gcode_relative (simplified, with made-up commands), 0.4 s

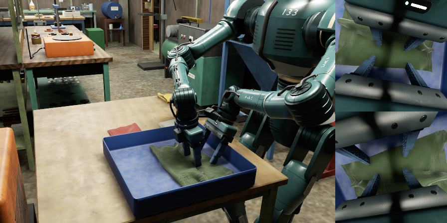R 426 34 19, -18 1 -98, 6 100 0, 63. L 372 34 20, 45 -4 -89, -8 -100 0, 84. Base. Camera 891 757 518, -43 -83 -37, -89 45 2

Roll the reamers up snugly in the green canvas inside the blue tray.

T1 G91 G1 X4.7 Y-0.4 Z0.9
